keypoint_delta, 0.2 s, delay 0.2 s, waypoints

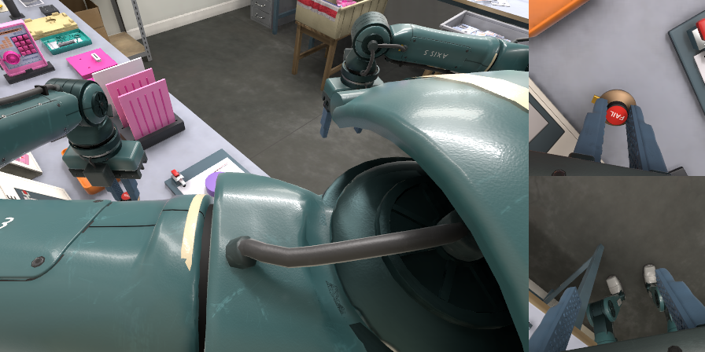R 191 430 509, 0 100 -1, 97 1 23, 74. L -248 458 334, 0 100 0, 100 0 -1, 20. Base. Camera 1328, 3 76 65, 100 -4 0

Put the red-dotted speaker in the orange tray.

R501500500499500500499500501 L494500506480500500521500499 B500500500
